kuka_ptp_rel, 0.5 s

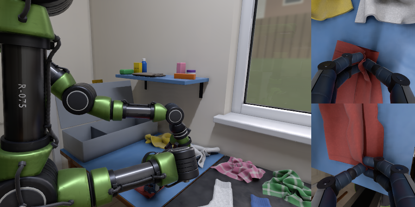R joints 24 -14 106 67 -108 70, 387 -178 42, 22 46 -86, 11 -89 -44, 0, tips 0 -4 140, 12 7 144, -12 6 144. L joints -40 39 47 0 -63 128, 612 -130 43, 26 44 -86, 13 -90 -42, 0, tips 0 8 143, 12 -9 145, -12 -9 145. Torso joints 640. Base. Camera -52 -588 467, 74 64 -22, 65 -76 1

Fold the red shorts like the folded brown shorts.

R: GRIP(35.8)
R: SET_thumb({thumb_x 0.0, thumb_y -15.6, thumb_z 3.0})
R: SET_index({index_x 0.0, index_y 12.2, index_z 1.2})
R: SET_middle({middle_x 0.0, middle_y 13.4, middle_z 1.2})
L: PTP_REL {A1 -0.04, A2 0.32, A3 -0.48, A4 -0.03, A5 -0.01, A6 0.10}
L: GRIP(35.9)
L: SET_thumb({thumb_x 0.0, thumb_y 10.5, thumb_z 0.5})
L: SET_index({index_x 0.0, index_y -9.7, index_z 0.1})
L: SET_middle({middle_x 0.0, middle_y -9.3, middle_z 0.1})
